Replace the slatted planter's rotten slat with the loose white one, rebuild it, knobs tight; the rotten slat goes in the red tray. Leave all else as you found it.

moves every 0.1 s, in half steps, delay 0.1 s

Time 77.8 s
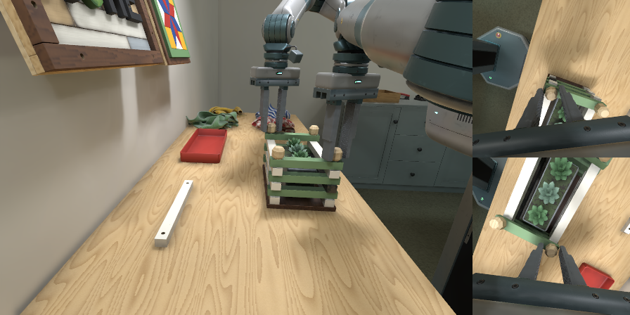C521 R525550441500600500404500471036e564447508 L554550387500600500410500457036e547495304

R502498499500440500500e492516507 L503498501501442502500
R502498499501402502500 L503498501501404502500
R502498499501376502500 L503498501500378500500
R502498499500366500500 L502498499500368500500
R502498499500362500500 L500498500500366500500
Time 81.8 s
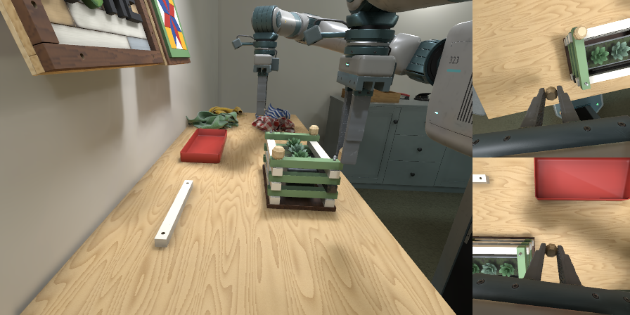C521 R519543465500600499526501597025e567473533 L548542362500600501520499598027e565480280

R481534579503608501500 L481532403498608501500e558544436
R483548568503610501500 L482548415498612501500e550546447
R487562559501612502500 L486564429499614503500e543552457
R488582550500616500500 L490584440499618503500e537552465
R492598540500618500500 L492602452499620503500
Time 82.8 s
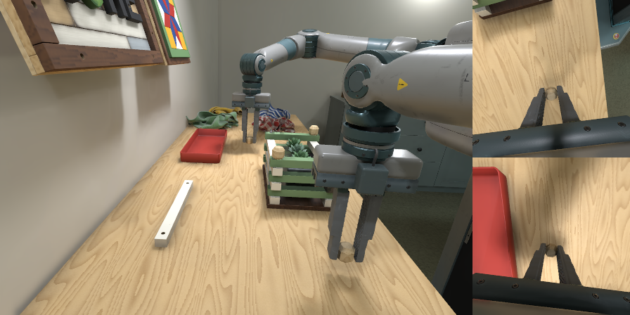C521 R513575486501600500597499477025e572485543 L543575336501600500599499484027e583501261

R502534499e492516494 L503532501
R502518499e494508495 L503516501501500502500
Re494500494
hold
hold
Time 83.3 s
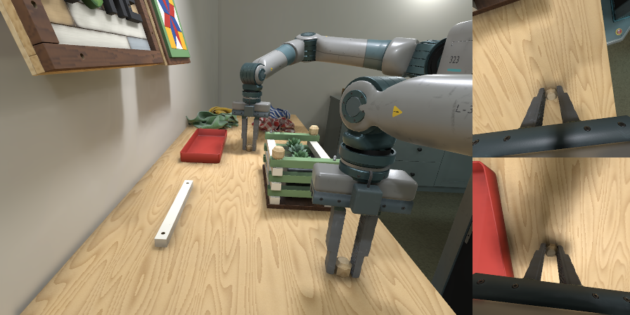C521 R513581486500600500597500475025e572488542 L543581336500600500598500482027e583505262

hold
R502500499500500500515 L502500499500500500513
hold
hold
hold
R503490501 L503490501
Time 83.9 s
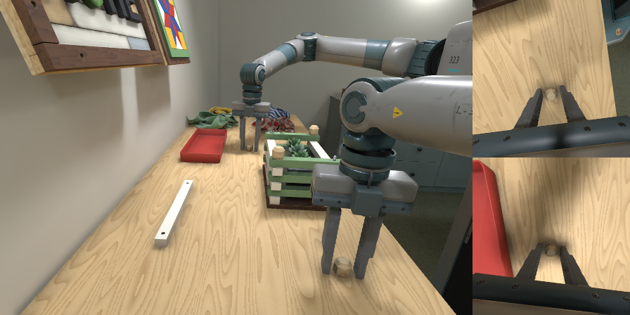C521 R513581486500600500597500475040e571488542 L543581336500600500598500482040e583505261

R503466501 L503466501
R502436499500508500500 L501436502500506500500e496468501
R505402496500538500500 L499408504500526500500e492456502
R510380491500572500500e506464498 L499388509500548500500e490448507
R520370483500602500500e515432495 L497382516500566500500e479448513
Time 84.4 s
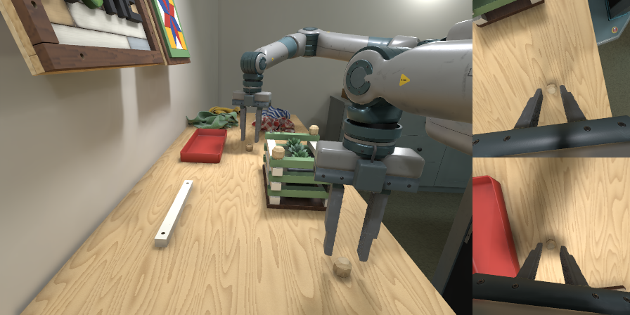C521 R513569485500600500593500463040e573484543 L543570337500600500597500474040e583501261

R531372472500616500500e515416489 L491380526500576500500e470448524
R541386458500620500500e515404481 L487392540500580500500e457452536
R550404447500620500500e512418477 L482404551500582500500e445456546
R560428437499616498500e507430475 L476422566500582500500e439462559
R569446431499612498500e504438474 L472438578500582500500
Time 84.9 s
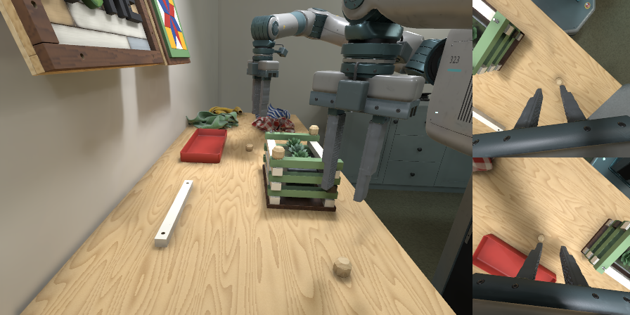C521 R521545477499600500533500406040e576467541 L540547344500600500567500426040e577490266

R576464422499606498500 L468454587500580500500
R585476411500598500500 L464470601500578500500
R592488405500590500500 L460484609501570502500
R595496401500580500500 L458494616501560502500
R595502401497580499500e481444433 L458500616501556502500
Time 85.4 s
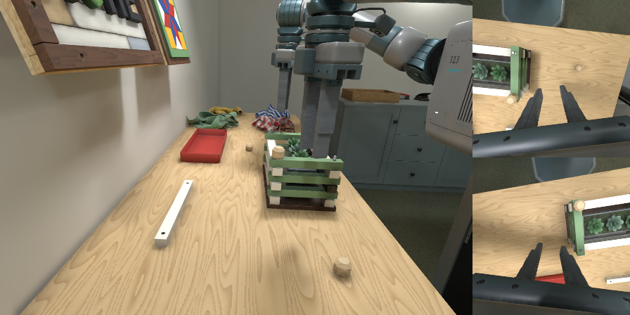C521 R538539459499600500460500408040e577454534 L532539365500600500515500401040e561485283

R594506404497586499500 L458504614501558502500
R584510413497594499500 L462508602501564502500e447504600
R562514437499594498500 L472514580501568502500e462510574
R540514460499580498500 L482514551501560502500e476510551
R519508481497550499500 L491510526503540501500
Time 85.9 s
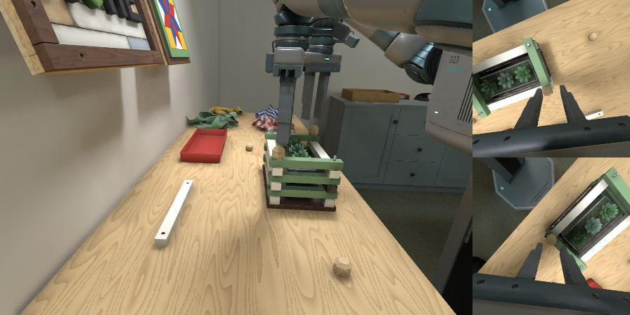C521 R555541441500600501413500451040e573441518 L523541386500600499469499405040e548485305

R508502491498524501500
hold
R502498499500502500500 L503498501
hold
L502500499
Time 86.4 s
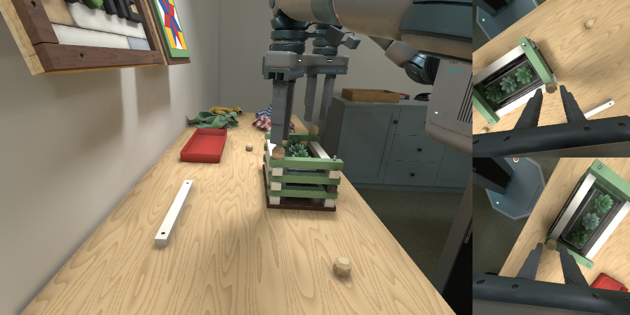C521 R557541440500600500406500466040e574439515 L523542388500600500457500409040e547486308

R502518499 L503518501
R502542499 L503540501
R502552499 L503550501
R502546499 L503546501500502500500
R504528501 L503530501
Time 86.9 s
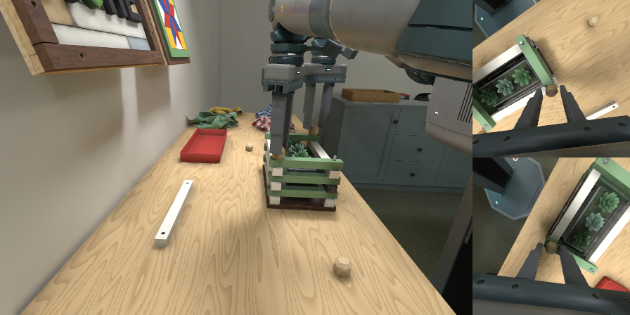C521 R556548440500600500406500466040e571441514 L523548389500600500458500409040e546490307

R504514501
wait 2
R502498499
hold
R502498499500498500460 L502498499500496500460
R502498499500492500500 L502498499500490500500
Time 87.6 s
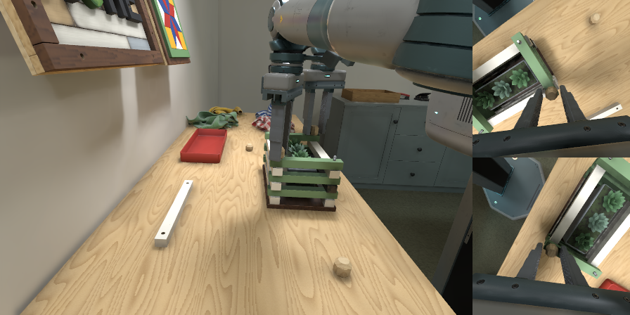C521 R557551440500600500406500466040e569443514 L523551389500600500457500410040e546492307

R502498499500470500500 L502498499500468500500
R503498501500428500500e491522511 L502498499500428500500
R503498501500392500500 L502498499500392500500
R503498501500370500500 L502498499500370500500e499490504
R503498501500362500500 L502498499500362500500
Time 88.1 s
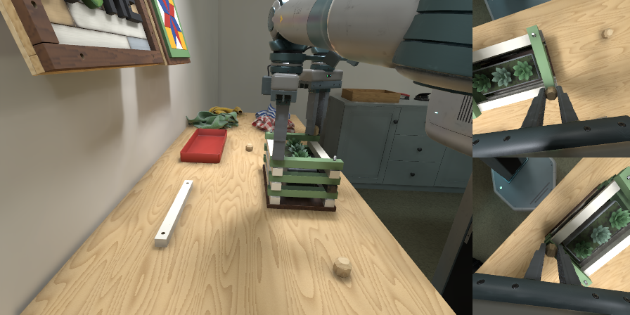C521 R557551440500600500423500436025e568446515 L523551389500600500491500400025e546492307

R503498501500360500500e486538517 L502498499500360500500e501486502
R503498501500360500500 L502498499499360498500
R503498501500362500500 L502498499500360500500
R503498501500362500500e489536512 L502498499500360500500e501490502
R503498501500360500500 L502498499500360500500
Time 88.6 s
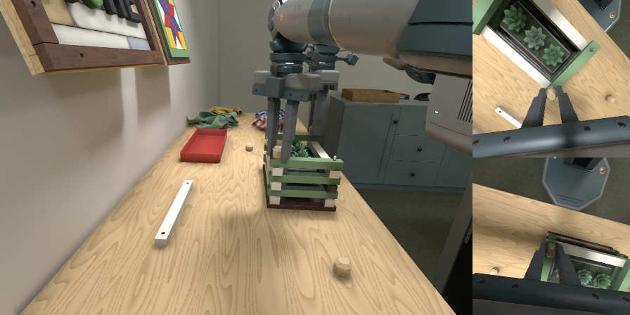C521 R556551440500600500516500401025e565454519 L523551389500600500581500441025e546489307

R503498501500360500500 L502498499500360500500
R503500501500360500500e490534509 L502498499500362500500e502490499
R503500501500362500500 L502498499500362500500
R503500501500362500500 L502498499502360499500
R503500501500362500500e492530509 L502498499502360499500e502488499
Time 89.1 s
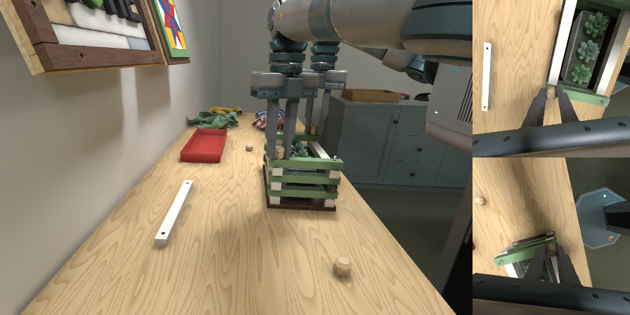C521 R557551440500600500593500464025e563461521 L523551389500600500592500540025e547486308

R503500501500360500500 L502498499500360500500
R503500501500360500500 L502498499500362500500
R503500501500360500500e494528506 L502498499500360500500e502488499
R503500501500360500500 L502498499500360500500
R503500501500360500500 L502498499500360500500
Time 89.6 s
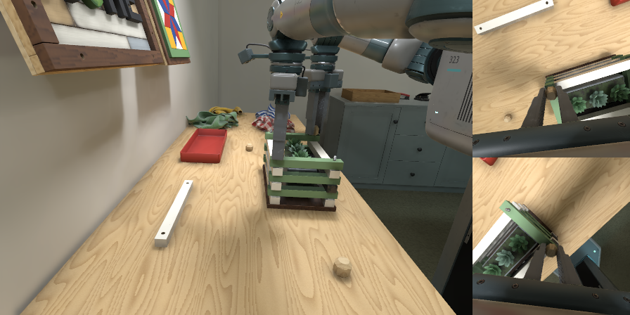C521 R557551440500600500578500562025e562467523 L523551389500600500511500599025e547483308

R503500501500362500500e494528506 L502498499500362500500e503484501
R503500501500362500500 L502498499500362500500
R503500501500360500500e495524504 L502498499500360500500
R503500501500360500500 L503498501500360500500
R503500501500378500500 L503498501500378500500
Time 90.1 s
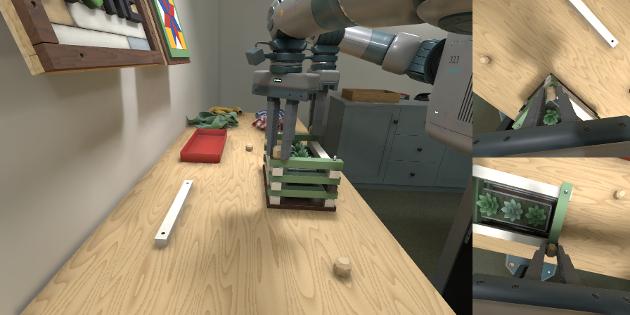C521 R557551440500600500486500599025e560472523 L523551389500600500420500560025e548480308

R503500501500422500500 L503500501500422500500
R502500499500462500500e498506501 L503500501500462500500
hold
hold
hold
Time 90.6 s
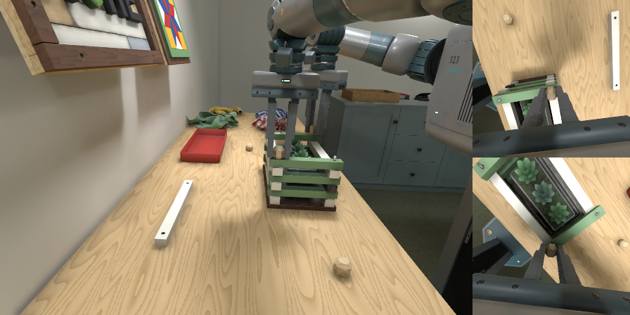C521 R557551440500600500435500576025e560475524 L523551389500600500400500508025e548478308

R502500499500508500511 L502500499500508500511
R502500499500524500500 L503500501500524500500
R502500499500562500500 L502498499500562500500e499502503
R502498499500600500500 L502496499501600502500
R502496499500626500500e506476498 L502496499501626502500
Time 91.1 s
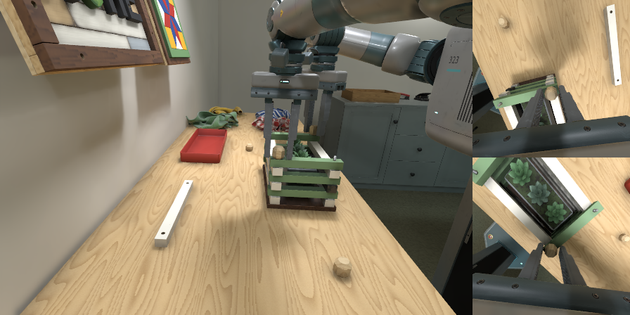C521 R557551440500600500446500584036e560474524 L523551389500600500402500522036e548479308

R502498499500636500500 L502498499500636500500
R502498499500640500500 L502498499500640500500
R502498499500642500500e505478496 L502498499500640500500
R503498501500642500500 L502498499500640500500
R502498499501640502500e507472496 L502498499500640500500e494514502
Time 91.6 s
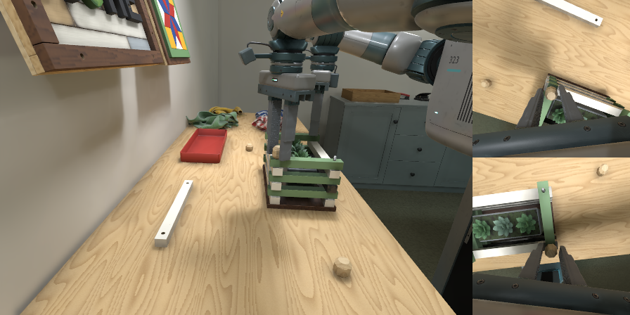C521 R557551440500600500541500591036e561470523 L523551389500600500465500594036e547482307

R504498499500640500500 L502498499500642500500
R502498499500640500500e506474494 L502498499500642500500
R502498499500640500500 L502500499500642500500
R502498499501640502500 L502498499501640502500e497514503
R502498499501642502500 L502498499501640502500
